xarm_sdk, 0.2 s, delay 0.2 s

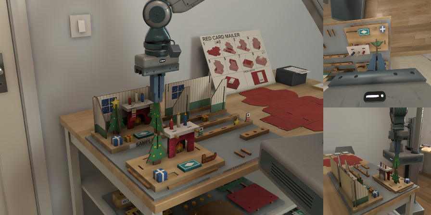R 287 475 233, 0 0 -100, -31 95 0, 3. Camera -577 711 549, 90 -26 -36, -27 -96 1
arm.set_servo_cartesian([287.0, 474.5, 232.7, -179.9, 0.1, -161.7])
arm.set_gripper_position(25)

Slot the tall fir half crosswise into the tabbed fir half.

arm.set_servo_cartesian([287.0, 474.9, 202.4, -179.9, 0.1, -161.7])
arm.set_gripper_position(0)
